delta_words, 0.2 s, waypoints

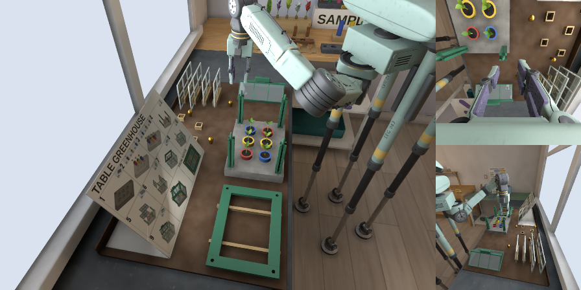R 64 507 881, -2 100 1, -98 -2 19, 36. Base. Camera 750, -2 69 72, 100 2 0

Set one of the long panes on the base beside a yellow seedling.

R left 29 down 1 away 33 tipaway 1 B500500500
